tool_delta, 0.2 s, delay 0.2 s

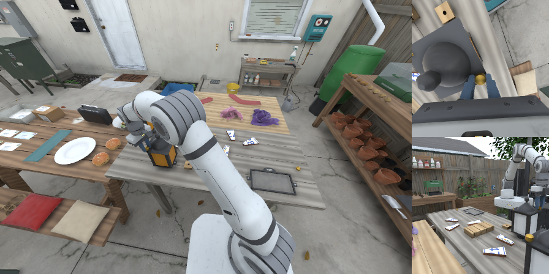R -314 561 462, 0 100 0, -48 1 -88, 23. Base. Camera 760, 0 72 69, 100 0 0

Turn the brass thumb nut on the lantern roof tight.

R501500500500500604495 B500500500
